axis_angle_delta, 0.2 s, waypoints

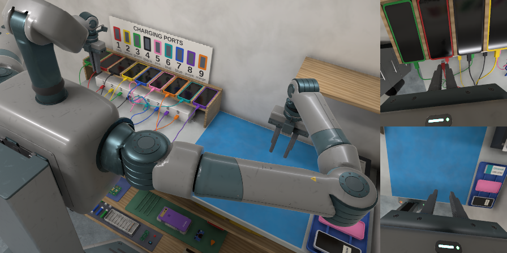R 499 -492 1098, 0 0 -100, -1 -100 0, 39. L 682 499 980, 0 0 -100, -1 -100 0, 11. Base. Camera -280 -501 1839, 66 31 -68, 47 -88 6

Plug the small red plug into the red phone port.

right position: 0.0 0.0 0.0; rotation: 0.97 -0.23 0.05 0.1
left position: 0.1 0.1 0.0; gripper: 0.6
base: 0.0 0.0 0.0
